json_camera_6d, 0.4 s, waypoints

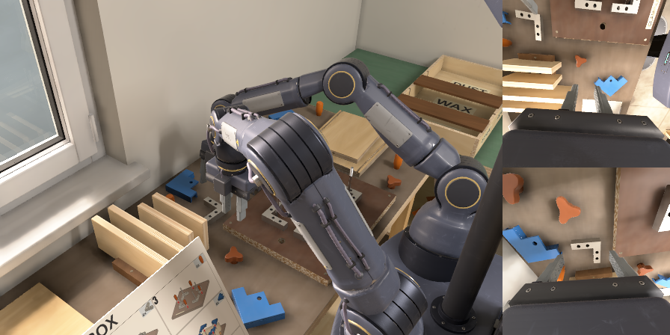R -96 50 1333, -16 88 44, 75 40 -52, 87. L -38 95 1069, 0 80 60, 79 37 -48, 31. Base. Camera 908, 1 -80 -60
{"right": {"position": [-0.096, 0.050, 1.333], "rotation": [0.637, -0.246, 0.731, 0.754, 0.397, -0.523], "gripper": 0.087}, "left": {"position": [-0.038, 0.095, 1.069], "rotation": [0.609, -0.477, 0.634, 0.793, 0.371, -0.483], "gripper": 0.031}, "base": [0.000, 0.000, 0.000]}

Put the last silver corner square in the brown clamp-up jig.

{"right": {"position": [-0.101, 0.099, 1.364], "rotation": [0.643, -0.243, 0.726, 0.748, 0.401, -0.529], "gripper": 0.087}, "left": {"position": [-0.038, 0.094, 1.069], "rotation": [0.609, -0.477, 0.633, 0.793, 0.371, -0.483], "gripper": 0.031}, "base": [0.000, 0.000, 0.000]}
